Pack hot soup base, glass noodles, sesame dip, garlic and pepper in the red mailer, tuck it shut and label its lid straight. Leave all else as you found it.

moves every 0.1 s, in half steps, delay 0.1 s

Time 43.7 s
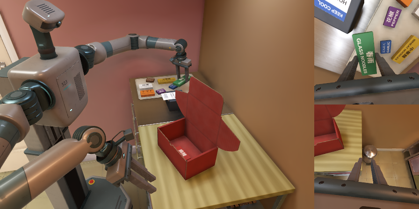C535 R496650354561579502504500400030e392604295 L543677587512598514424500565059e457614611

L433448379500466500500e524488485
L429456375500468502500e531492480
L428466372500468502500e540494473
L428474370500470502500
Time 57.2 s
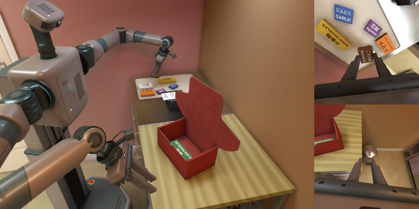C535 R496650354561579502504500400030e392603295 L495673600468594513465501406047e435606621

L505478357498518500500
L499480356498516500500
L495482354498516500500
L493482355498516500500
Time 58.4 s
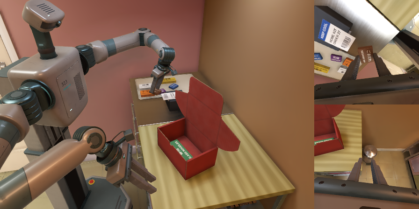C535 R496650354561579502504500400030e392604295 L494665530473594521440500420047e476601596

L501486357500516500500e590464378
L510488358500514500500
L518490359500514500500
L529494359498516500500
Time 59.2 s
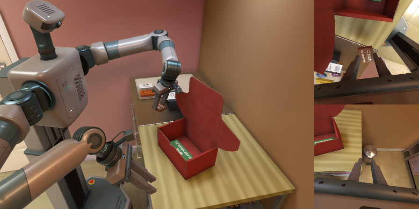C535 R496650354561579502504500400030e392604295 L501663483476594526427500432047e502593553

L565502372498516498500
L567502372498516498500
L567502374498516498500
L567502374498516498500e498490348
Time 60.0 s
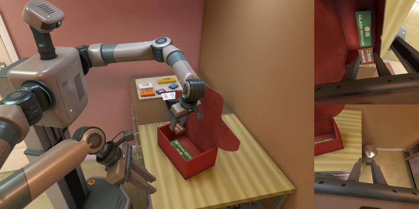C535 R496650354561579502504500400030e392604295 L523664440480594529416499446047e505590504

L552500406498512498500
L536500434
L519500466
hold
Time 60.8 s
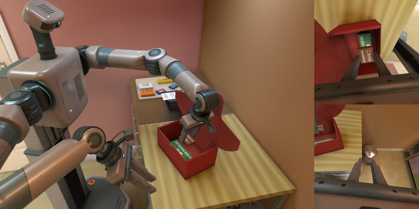C535 R496650354561579502504500400030e393604295 L531664424483594530412500452047e498594477

L497500504
L497522506
L497550506
L499586506
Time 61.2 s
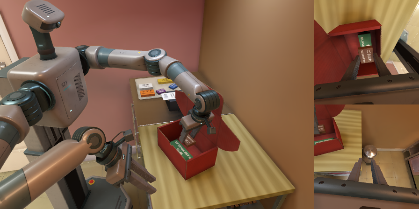C535 R496650354561579502504500400030e392604295 L531666424483594530412500452047e498595477

L499612506498500498500
L497612504
L497596504
L497568504
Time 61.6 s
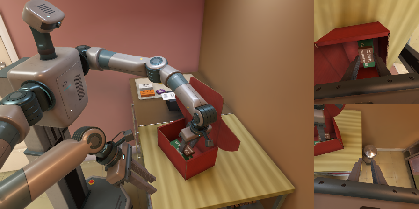C535 R496650354561579502504500400030e392604295 L532683424484594530412500452047e499604477

L497544504
L497524504
L497510504500500500508
hold
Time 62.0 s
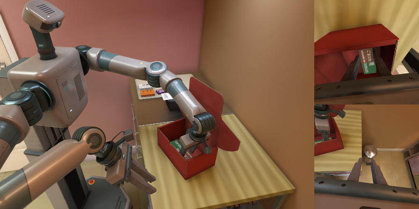C535 R496650354561579502504500400030e392604295 L532691424484594530412500452047e498610476

hold
hold
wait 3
L495472503
L495444503
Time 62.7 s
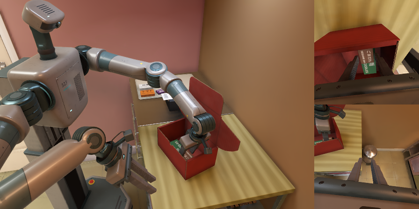C535 R496650354561579502504500400030e392604295 L532691425484594530412500452055e498610476

L493406509
L489384519500500500524
L478376539
L465386562498498500500
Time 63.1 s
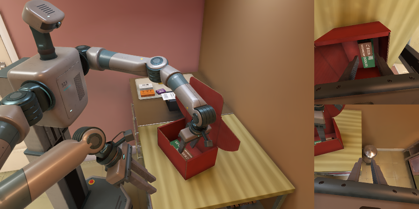C535 R496650354561579502504500400030e392604295 L531679425484594530412501452056e500602479

L449418590498496500500
L438450608
L430476621498494502500e521462647
L425490627498494502500e515476648
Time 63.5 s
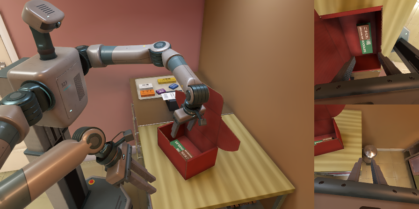C535 R496650354561579502504500400030e392604295 L525664437485595529413501451079e504591497

L425496629496492501500e507480647
L423498628498492500500
L425498627496492499500
L425498627
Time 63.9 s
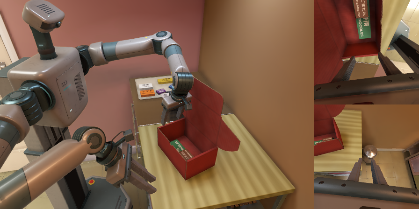C535 R496650354561579502504500400030e392604295 L513663457485595526415501448079e506586522

L429500629498494502500
L436500632498494500500
L448500638498492500500
L460502640498492500500
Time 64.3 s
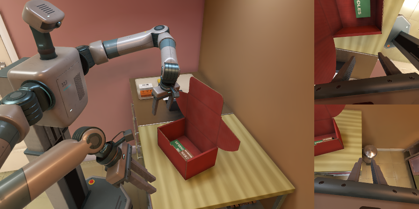C535 R496650354561579502504500400030e392604295 L502663477485596524416501445079e503585545

L473504644498492500500e443506643
L487504644498492500500
L505504644498494500500
L518504642498494500500
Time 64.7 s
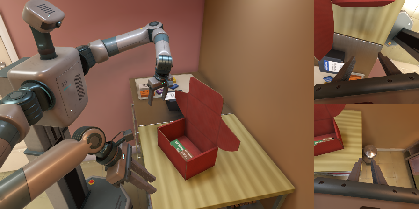C535 R496650354561579502504500400030e392604295 L498664500485596522419500442079e494586568

L530506642498494500500
L536506641498494498500e423518602
L538506639498494498500
L541506637
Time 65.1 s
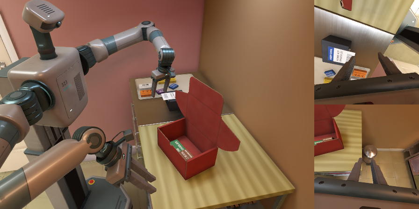C535 R496650354561579502504500400030e392604295 L502664523484597519421499439079e481589589

L539506637498496498500
L541506637498494498500
L541508637
L541510637499494496500e441514546
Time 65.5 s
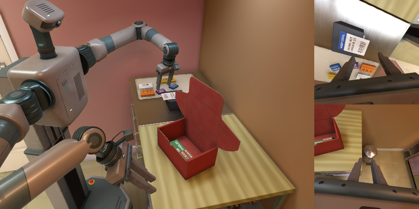C535 R496650354561579502504500400030e392604295 L509666545484597517423499437079e469593602

L541516635501494496500
L541522633499494496500
L540532631499494496500
L540540631499494496500
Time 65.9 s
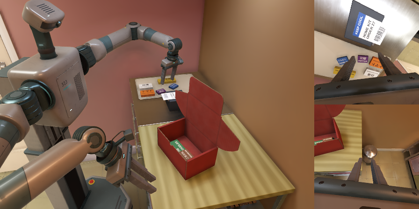C535 R496650354561579502504500400030e392604295 L516668567485598516425499434079e459596609

L538548629499494496500
L538554625499494496500
L537562621499492496500e495518503
L536564614499492496500e502512498
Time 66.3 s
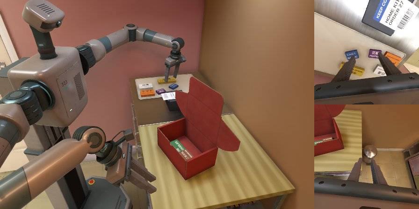C535 R496650354561579502504500400030e392604295 L522676588486598513427499431079e454600613

L530556597
L524544574501496496500
L514526542
L507512519
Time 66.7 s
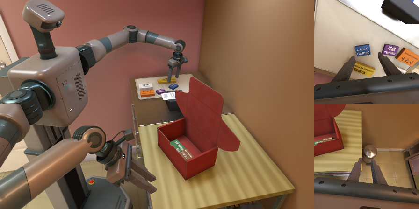C535 R496650354561579502504500400030e392604295 L528685605486598511430499428079e454602612

hold
hold
hold
hold
hold
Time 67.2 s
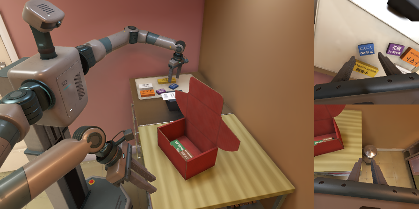C535 R496650354561579502504500400030e392604295 L529687608487598512430500428079e455602612

L499498496
hold
hold
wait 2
L496518497
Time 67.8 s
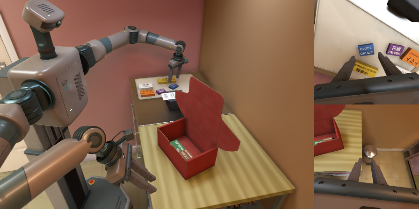C535 R496650354561579502504500400030e392604295 L529687608487598512431500428079e455602612

L496538497
L496552497
L498552498500500500497
L498550498
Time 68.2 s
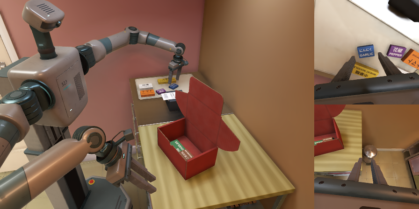C535 R496650354561579502504500400030e392604295 L529692607487598512431500428079e456604612

L498542498500500498497
L498528498
L498514500500500498497
hold
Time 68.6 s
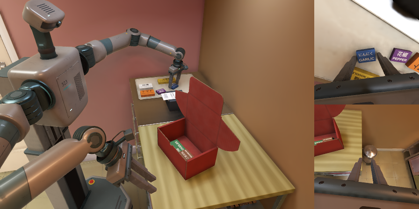C535 R496650354561579502504500400030e392604295 L529700607488598512431500428073e457606611

L498498500500500500497
hold
L498496500500500500497
hold
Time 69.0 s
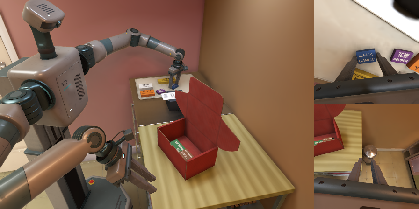C535 R496650354561579502504500400030e392604295 L529700607488599512431500428067e457606611

L498498500500500500497
hold
L498494500500500500497
L498472500500500500497
L496442497500500500497
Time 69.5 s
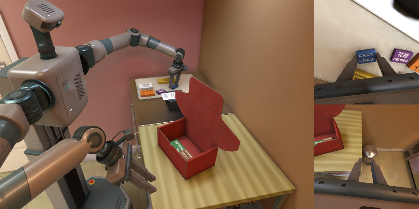C535 R496650354561579502504500400030e392604295 L529700607488598512431500428063e457606611

L494406487500504500497
L488384470500510500500
L478386440500522500497
L469402411500534500500e487470506
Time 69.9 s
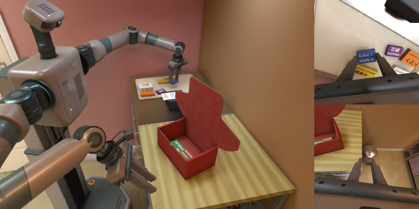C535 R496650355561579502504500400030e392604295 L528686605488599512428500430063e454603612

L462420385500542500500
L460434375500546500500
L456444368500546502500
L455454366500546502500
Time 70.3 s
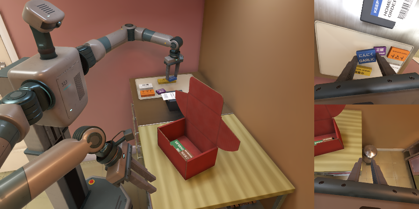C535 R496650354561579502504500400030e392604295 L523673587492599515414501448063e451599614

L453462362500542502500
L454470360498540502500e542476472
L454478358498538502500
L454484358498538502500
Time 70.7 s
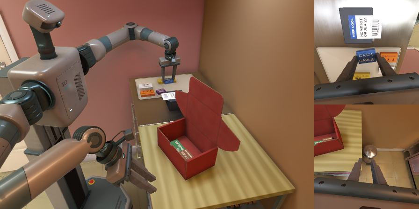C535 R496650354561579502504500400030e392604295 L516667565496598517405501470063e455596612

L452488356500536502500
L452492356500536502500
L452494356500534502500e583476431
L454494356498534502500e584472423
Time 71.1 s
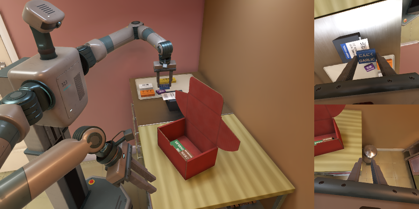C535 R496650354561579502504500400030e392604295 L509665542499598518400501491063e465593604

L454492356498534502500
L454492356498534502500
L458494357498536500500
L466494356498536500500e587476377
